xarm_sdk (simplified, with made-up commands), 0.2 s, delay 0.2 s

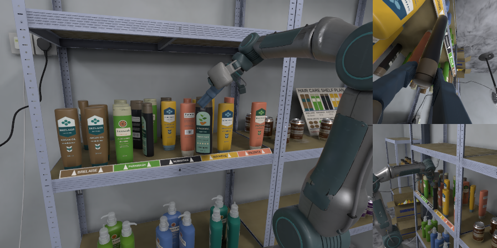R 407 139 1242, 36 56 -74, -85 53 -1, 39. Base. Camera -295 415 1333, 93 -29 -22, -29 -96 1
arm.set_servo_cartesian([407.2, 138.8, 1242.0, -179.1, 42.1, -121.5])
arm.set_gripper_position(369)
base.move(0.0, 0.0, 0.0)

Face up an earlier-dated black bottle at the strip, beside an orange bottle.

arm.set_servo_cartesian([396.5, 220.8, 1243.6, -179.0, 42.0, -122.1])
arm.set_gripper_position(282)
